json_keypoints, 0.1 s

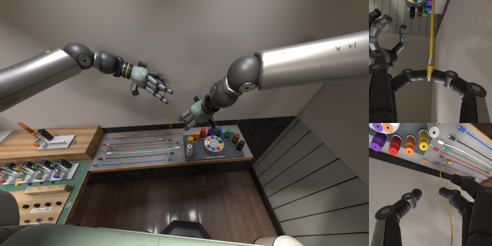R 532 4 1121, 40 34 -85, -65 76 0, 29, tips 0 -24 145, 23 41 147, 0 23 147, -23 41 147. L 619 121 1231, 16 -88 -44, 98 18 0, 5, tips 0 10 130, 23 -84 143, 0 -13 130, -23 -78 145. Base. Camera 136 8 1513, 69 6 -72, 8 -100 0
{"right": {"points": [483.9, -36.5, 1222.9, 548.0, -14.4, 1120.9, 516.0, 23.2, 1120.8], "thumb": [0.0, -24.5, 145.0], "index": [23.0, 41.2, 146.7], "middle": [0.0, 22.6, 146.9], "ring": [-23.0, 41.2, 146.7]}, "left": {"points": [599.9, 227.5, 1284.3, 631.5, 123.7, 1231.5, 606.5, 119.2, 1231.4], "thumb": [0.0, 10.4, 129.8], "index": [23.0, -83.9, 143.2], "middle": [0.0, -12.7, 130.4], "ring": [-23.0, -78.1, 145.2]}, "base": [0.0, 0.0, 0.000]}

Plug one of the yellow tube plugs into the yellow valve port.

{"right": {"points": [489.1, -14.2, 1222.4, 553.5, 8.0, 1120.6, 521.5, 45.6, 1120.5], "thumb": [0.0, -24.5, 144.9], "index": [23.0, 41.0, 146.6], "middle": [0.0, 23.1, 146.1], "ring": [-23.0, 41.0, 146.6]}, "left": {"points": [595.1, 252.7, 1282.4, 625.2, 142.3, 1245.0, 605.5, 138.7, 1245.0], "thumb": [0.0, -4.1, 118.8], "index": [23.0, -88.7, 139.5], "middle": [0.0, 9.8, 115.9], "ring": [-23.0, -77.2, 145.2]}}
